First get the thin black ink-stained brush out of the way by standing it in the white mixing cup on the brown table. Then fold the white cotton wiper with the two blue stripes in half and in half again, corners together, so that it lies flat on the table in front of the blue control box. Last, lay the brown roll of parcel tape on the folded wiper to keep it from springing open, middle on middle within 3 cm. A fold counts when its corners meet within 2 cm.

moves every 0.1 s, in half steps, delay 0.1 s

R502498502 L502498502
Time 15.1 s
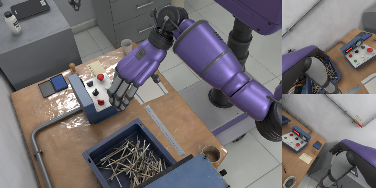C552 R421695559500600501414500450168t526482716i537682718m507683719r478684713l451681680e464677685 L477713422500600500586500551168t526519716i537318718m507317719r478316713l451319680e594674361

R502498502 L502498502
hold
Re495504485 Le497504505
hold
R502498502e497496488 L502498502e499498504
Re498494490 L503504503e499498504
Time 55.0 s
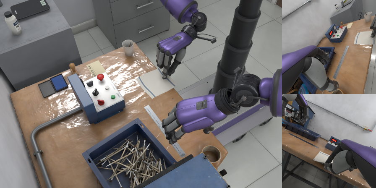C552 R513776497475588460421457456000t527569718i530591720m511576613r483572601l462571591e492695637 L532743392500600500600500492112t526487718i537349719m507349719r478348713l452344691e676629349

R488486494518498469500m500502497l500502498e452456496
R486488493516498470500m500502498r499503498e453454492
R486488493516500470500e454452488
R484492493518500469500r499502499e455452483
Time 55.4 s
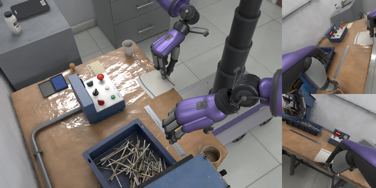C552 R512775496497596471414483451000t526569718i530591720m511579609r482574598l462574589e484687637 L532743392500600500600500492112t526487718i537349719m507349719r478348713l452344691e676629349

R484490493520500469500e456452479
R484492491519500467500e458452477
R484492491517498467500e459452474
R482496492518498469500e463456471
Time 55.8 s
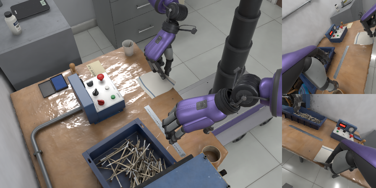C552 R510774495522596485414512451000t526569718i530591720m511579609r482575598l461574589e475677633 L532743391500600500600500492112t526487718i537349719m507349719r478348713l452344691e676629349

R480496492518500469500e470460468
R480498492518500469500e474464465
R479498490518500469500e479468460
R480502492518500471500e484476454
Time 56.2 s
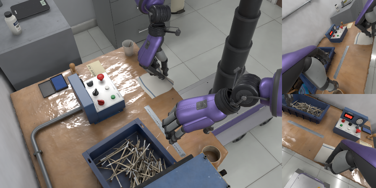C552 R508773494545589498420539454000t525569718i530591720m511579609r482575598l461574589e469669628 L532743391500600500600500492112t526487718i537349719m507349719r478348713l452344691e676629349

R477500491518502471500e489482451
R477504491516502472500e495490450
R475502489515502474500
R475504489512500481500
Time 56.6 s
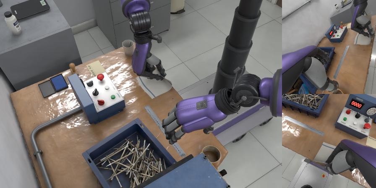C552 R505772492565575509433563461000t525570718i530591720m511579609r482575598l461574589e466665620 L532743391500600500600500492112t526487718i537349719m507349719r478348713l452344691e676629349

R475502487508500488500
R470500484503502495500
R465498483
R463496482497502507500
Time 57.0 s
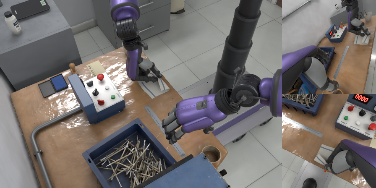C552 R499773489573567513440572465000t524570718i530591720m511579609r482575598l461574589e466665613 L532743391500600500600500492112t526487718i537349719m507349719r478348713l452344691e676629349

R463496480496500509500
R465496479495500513500
R465494481492502518500e496490484
R470494486487502523500e493490497
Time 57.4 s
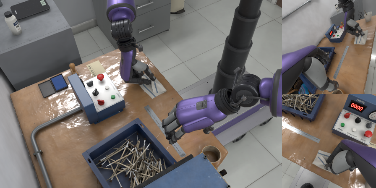C552 R490772484569572511436567463000t524570718i530591720m511579609r482575598l461574589e466663609 L532743391500600500600500492112t526487718i537349719m507349719r478348713l452344691e676629349

R477494489486500528500
R486496493484500530500
R495496497481500533500
R505498503481502533500
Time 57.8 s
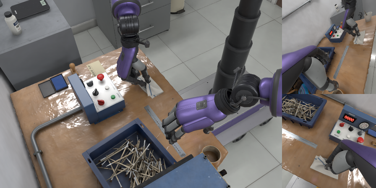C552 R484772481552585503424548456000t523569718i530590720m511579609r482575598l461574589e464661613 L532743391500600500600500492112t526487718i537349719m507349719r478348713l452344691e676629349

R512498506480502531500
R516500507482500531500
R516502507482498531500e517528521
R516504507482500531500e520532518
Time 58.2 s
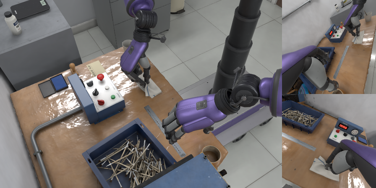C552 R484772480529595490415521452000t522570718i530591720m511579609r482575598l461574589e466665622 L532743392500600500600500492112t526487718i537349719m507349719r478348713l452344691e676629349

R514506509482500531500e524538517
R516506507484500528500e526538515
R513504505485500524500
R511502502489500517500
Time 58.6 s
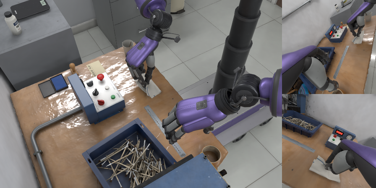C552 R484772481507597477413495451000t522569718i530590720m511579609r482575598l461574589e471672628 L532743392500600500600500492112t526487718i537349719m507349719r478348713l452344691e676629349

R507504505494500512500
R505502503495500507500
hold
hold
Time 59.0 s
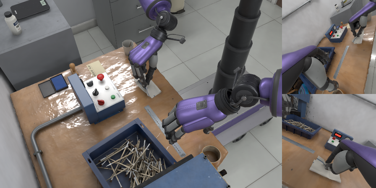C552 R484773481499596473414485451000t522570718i530590720m511579609r482575598l461574589e475677630 L532743392500600500600500492112t526487718i537349719m507349719r478348713l452344691e676629349

hold
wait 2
R504498501500496500500
R508498500500494500500
R511500502500490500500
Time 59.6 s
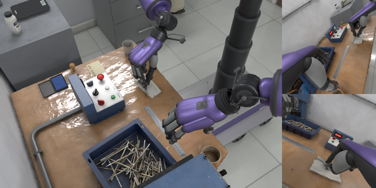C552 R485773481500596473414486450000t522570718i530590720m511579609r482575598l461574589e475677631 L532743392500600500600500492112t526487718i537349719m507349719r478348713l452344691e676629349

R513500503500486500500
R513498501500484500500
R513496501500484498500e482476500
R511498502500486498500
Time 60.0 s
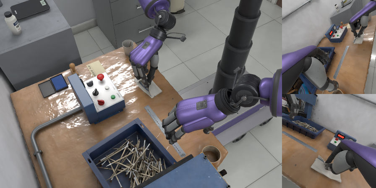C552 R487773481502596473420486442000t522570718i530590720m511579609r482575598l461574589e473675632 L532743392500600500600500492112t526487718i537349719m507349719r478348713l452344691e676629349

R509498502500492500500t509538485
hold
hold
hold
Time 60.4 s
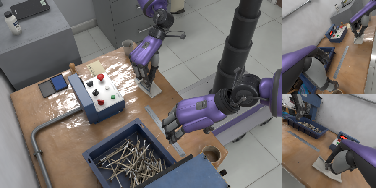C552 R488773481504596474424486437000t522570718i530590720m511579609r482575598l461574589e471672633 L532743392500600500600500492112t526487718i537349719m507349719r478348713l452344691e676629349

hold
hold
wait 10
R502494502
R505488503500502500500
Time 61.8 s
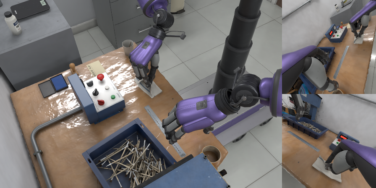C552 R488773481504596474423486437000t521570718i530590720m511579609r482575598l461574589e471672633 L532743392500600500600500492112t526487718i537349719m507349719r478348713l452344691e676629349

R508480506500504500500
R512476510500506500500
R515472511
R517472511500504500500e494490491
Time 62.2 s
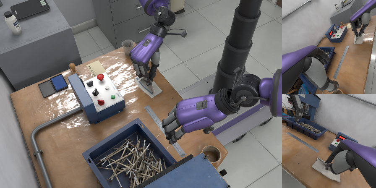C552 R490769482504596473422486439000t522570718i530590720m511579609r482575598l461574589e472672634 L532743392500600500600500492112t526487718i537349719m507349719r478348713l452344691e676629349

R517474513
R519478512
R517486511
R512490506
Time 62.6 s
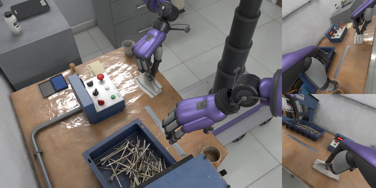C552 R493763484503596472420486441000t522570718i530590720m511579609r482575598l461574589e471671636 L532743391500600500600500492112t526487718i537349719m507349719r478348713l452344691e676629349

hold
hold
hold
hold
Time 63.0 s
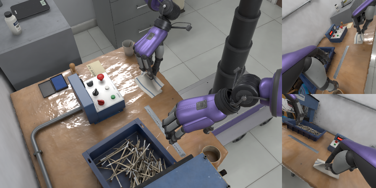C552 R494762485503596473421486441000t522570718i530590720m511579609r482575598l461574589e471671636 L532743391500600500600500492112t526487718i537349719m507349719r478348713l452344691e676629349

hold
hold
hold
hold
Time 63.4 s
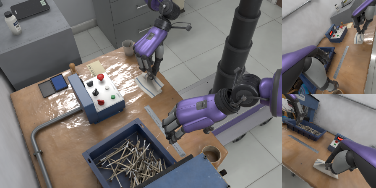C552 R494762485503596473421486441000t522570718i530590720m511579609r482575598l461574589e471671636 L532743391500600500600500492112t526487718i537349719m507349719r478348713l452344691e676629349

hold
hold
hold
hold
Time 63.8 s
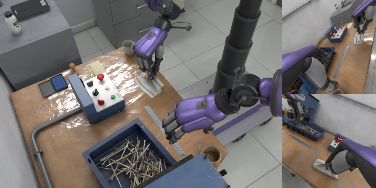C552 R494762485503596473421486441000t522570718i530590720m511579609r482575598l461574589e471671636 L532743392500600500600500492112t526487718i537349719m507349719r478348713l452344691e676629349

hold
hold
hold
R508500506498502502500
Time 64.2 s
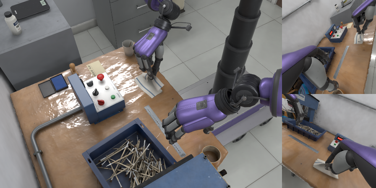C552 R494762485503596473421486441000t522570718i530590720m511579609r482575598l461574589e471671636 L532743392500600500600500492112t526487718i537349719m507349719r478348713l452344691e676629349

R516502515497502507500
R526504525492502512500
R532508532489502517500e523528519
R539516538488502521500e530536522
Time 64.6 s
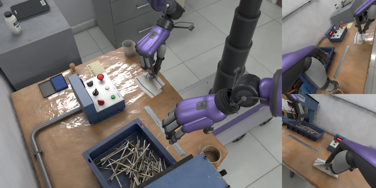C552 R496762487499596471421481442000t522570718i530590720m511579609r482575598l461574589e474674638 L532743391500600500600500492112t526487718i537349719m507349719r478348713l452344691e676629349

R541522538484500522500e539542526
R541528536482500522500e543544527
R540532534482500522500e544542521
R538534532484500522500e542540515
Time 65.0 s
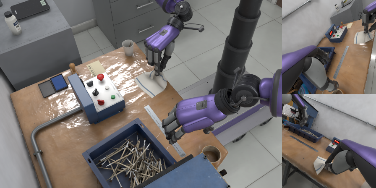C552 R503766494484590461425463445000t522569718i530590720m511579609r482575598l461574589e482683645 L532743391500600500600500492112t526487718i537349719m507349719r478348713l452344691e676629349

R535534527486500520500e539536510
R528532522489500515500e531528503
R522528518490500512500e522520499
R515520513
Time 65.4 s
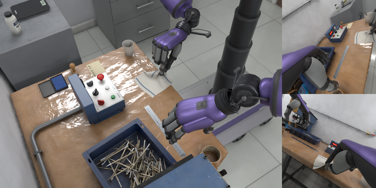C552 R509772499471582451432447450000t521569718i530590720m511579609r482575598l461574589e491691649 L532743392500600500600500492112t526487718i537349719m507349719r478348713l452344691e676629349

R510510508498500502500
R505502503
hold
hold
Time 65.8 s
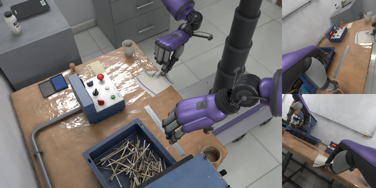C552 R511775501468580449434443452000t521569718i530590720m511579609r482575598l461574589e494694649 L532743391500600500600500492112t526487718i537349719m507349719r478348713l452344691e676629349

hold
R500498500502500498500
R500498498505502493500
R495494497509502486500
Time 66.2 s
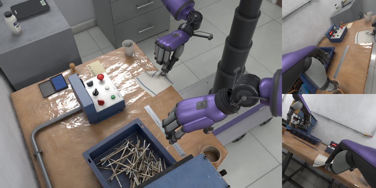C552 R511775501469581449433444451000t521569718i530590720m511579609r482575598l461574589e494693649 L532743392500600500600500492112t526487718i537349719m507349719r478348713l452344691e676629349

R493492497514502480500
R493490495519502475500e460468484
R490490494521502473500e454464478
R490490492522502470500e453460474
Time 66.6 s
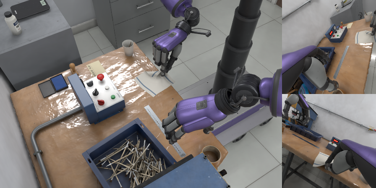C552 R510774500480589458425459448000t522569718i530590720m511579609r482575598l461574589e490690649 L532743392500600500600500492112t526487718i537349719m507349719r478348713l452344691e676629349

R488490492522502470500e455458471
R488490492522502470500e454456467
R486492493522502470500e453456465
R486492491520502471500e455456463
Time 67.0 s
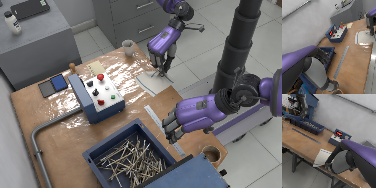C552 R509774500501596473418486445000t522570718i530590720m511579609r482575598l461574589e481682644 L532743392500600500600500492112t526487718i537349719m507349719r478348713l452344691e676629349

R486492491520502471500e457454463
R484494491520502471500e460454460
R484494491522502470500
R484494491522502468500
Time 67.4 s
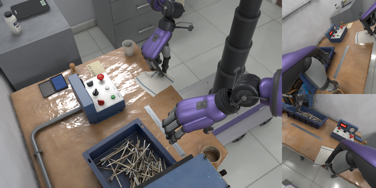C552 R507773499523597488416513447000t522570717i530590720m511579609r482575598l461574589e473674637 L532743391500600500600500492112t526487718i537349719m507349719r478348713l452344691e676629349

R483494489520502469500
R481496490520502471500
R479496490518502471500e480474449
R479498490518502471500e484478448
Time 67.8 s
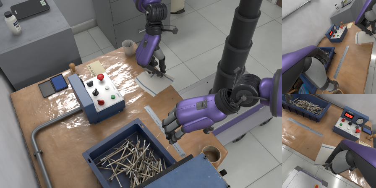C552 R506772497546589502422541452000t522570717i530591720m511579609r482575598l461574589e468667630 L532743392500600500600500492112t526487718i537349719m507349719r478348713l452344691e676629349

R479498488518504471500e492486444
R479496488515504476500e498494445
R480496486512502481500e500498447
R478492484508502490500
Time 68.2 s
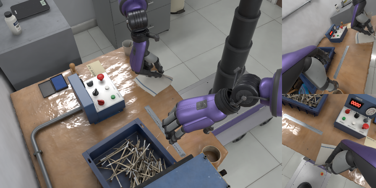C552 R503771495565575512434564461000t521570717i530591720m511579609r482575598l461574589e465663620 L532743391500600500600500492112t526487718i537349719m507349719r478348713l452344691e676629349

R475490481505502495500
R473490481500502502500
R476494483496500509500
R478496484493500514500
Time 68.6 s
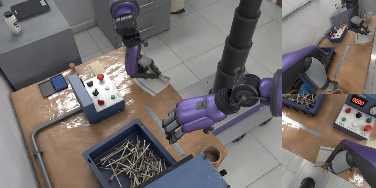C552 R498769491571569515439571464000t521570717i530591720m511579609r482575598l461574589e465662614 L532743391500600500600500492112t526487718i537349719m507349719r478348713l452344691e676629349

R483498487494500512500
R488500492496502509500
R493500495495502507500
hold
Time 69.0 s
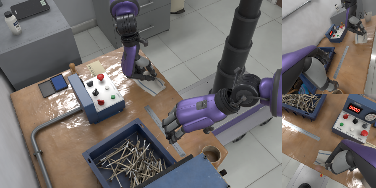C552 R493769488565575513434565462000t521570717i530590720m511579609r482575598l461574589e464661613 L532743391500600500600500492112t526487718i537349719m507349719r478348713l452344691e676629349

hold
hold
hold
hold
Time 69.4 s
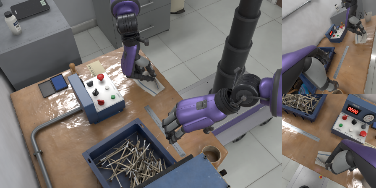C552 R492769488564576511433563461000t521570717i530590720m511579609r482575598l461574589e464661614 L532743392500600500600500492112t526487718i537349719m507349719r478348713l452344691e676629349

hold
hold
hold
hold
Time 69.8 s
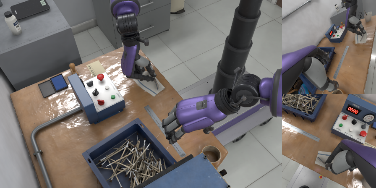C552 R492769488564576511433563461000t521570717i530590720m511579609r482575598l461574589e464661614 L532743392500600500600500492112t526487718i537349719m507349719r478348713l452344691e676629349

hold
hold
hold
R505496503497500505500
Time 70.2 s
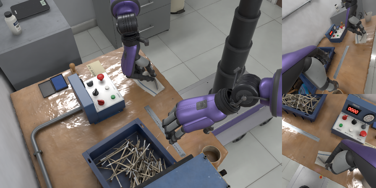C552 R492769488564576511433563461000t521570717i530590720m511579609r482575598l461574589e464661614 L532743392500600500600500492112t526487718i537349719m507349719r478348713l452344691e676629349

R508494506494500512500
R515490513490500519500
R522488518485500526500e498498529
R525488519482500531500
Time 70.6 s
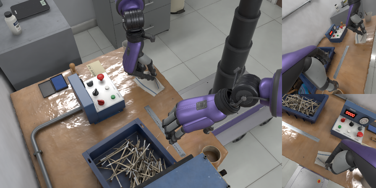C552 R493768489555583507426553458000t521570717i530590720m511579609r482575598l461574589e464661618 L532743391500600500600500492112t526487718i537349719m507349719r478348713l452344691e676629349

R527488519482498531500
R528494522482498531500
R528498522482500531500
R530502522482500529500
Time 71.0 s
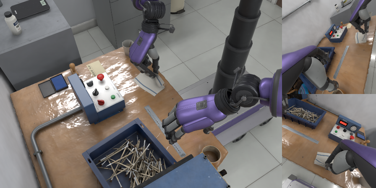C552 R496766492532594493416526452000t521570718i530590720m511579609r482575598l461574589e465663628 L532743391500600500600500492112t526487718i537349719m507349719r478348713l452344691e676629349

R529506520482498529500e524534523
R530510522482498531500e525536519
R530510522482500531500e531542518
R530510522482500531500e537546518
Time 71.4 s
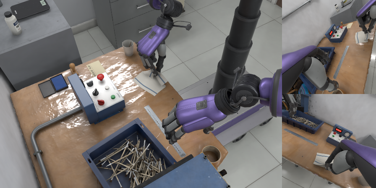C552 R500767495509597479413498450000t521569718i530589720m511579609r482575598l461574589e471671636 L532743391500600500600500492112t526487718i537349719m507349719r478348713l452344691e676629349

R530510522483500533500e538544516
R532514522483500533500e540544512
R531520520480500531500e541546509
R531524520480500531500t509539484e543548507
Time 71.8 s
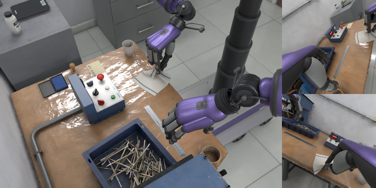C552 R504768499486593466417470452000t521569718i530589720m511579609r482575598l461574589e480682641 L532743391500600500600500492112t526487718i537349719m507349719r478348713l452344691e676629349

R529526520481500533500e546546502
R529528520481500533500e546544496
R531530520482500531500e545542490
R535530519484500528500e544540486
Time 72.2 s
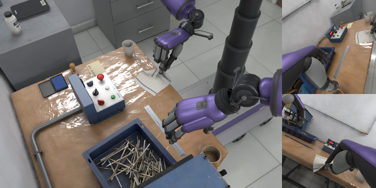C552 R508772502465581453428445458000t521569718i530588719m511579609r482575598l461574589e490692643 L532743392500600500600500492112t526487718i537349719m507349719r478348713l452344691e676629349

R533526517487502523500e539536483
R528520514491502516500e529526483
R519514510494500510500i506465484m500500501
R509508504499500504500t508529489i504476489m500499505r500499503l501499503
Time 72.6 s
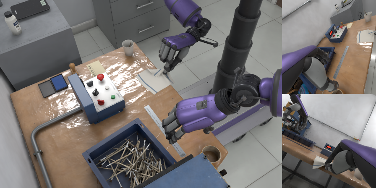C552 R514776505452569446438430465000t521568718i530588719m511579609r482575598l461574589e500700641 L532743392500600500600500492112t526487718i537349719m507349719r478348713l452344691e676629349

Rt507509496i500498498m500497512r500498507l502496508
R502502502502500500500t505495499i497513500m500499512r501494512l502494511
R505502503t505499500i496507500m500500511r500497513l501497510
Rt506491501i496513500m500500510l500499506
